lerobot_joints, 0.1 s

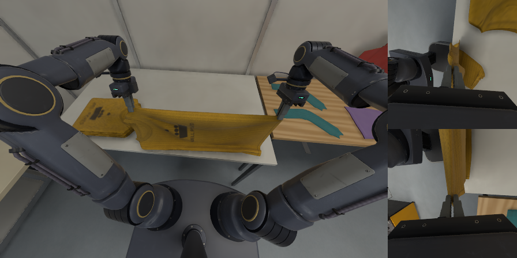R joints 16 21 19 78 -25 102 -85, 418 -313 258, -31 0 -95, 95 1 -31, 4. L joints -4 17 -8 82 -18 97 -91, 400 313 257, -31 0 -95, 95 1 -31, 4. Torso joints 470. Base. Head 6 56. Camera 43 7 672, 55 6 -83, 10 -100 0
{"right_j1.pos": 15.7, "right_j2.pos": 21.1, "right_j3.pos": 18.8, "right_j4.pos": 77.9, "right_j5.pos": -25.5, "right_j6.pos": 101.6, "right_j7.pos": -85.0, "right_grip.pos": 4, "left_j1.pos": -3.5, "left_j2.pos": 17.1, "left_j3.pos": -8.5, "left_j4.pos": 82.4, "left_j5.pos": -18.0, "left_j6.pos": 97.4, "left_j7.pos": -90.7, "left_grip.pos": 4, "t1.pos": 470.0, "forward.pos": 0.0, "left.pos": 0.0, "turn_left.pos": 0.0, "pan.pos": 5.7, "tilt.pos": 56.1}

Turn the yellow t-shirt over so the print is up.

{"right_j1.pos": 15.7, "right_j2.pos": 21.2, "right_j3.pos": 18.7, "right_j4.pos": 77.9, "right_j5.pos": -25.5, "right_j6.pos": 101.7, "right_j7.pos": -85.0, "right_grip.pos": 0, "left_j1.pos": -3.5, "left_j2.pos": 17.1, "left_j3.pos": -8.5, "left_j4.pos": 82.3, "left_j5.pos": -18.1, "left_j6.pos": 97.5, "left_j7.pos": -90.7, "left_grip.pos": 0, "t1.pos": 470.1, "forward.pos": 0.0, "left.pos": 0.0, "turn_left.pos": 0.0, "pan.pos": 5.7, "tilt.pos": 56.1}
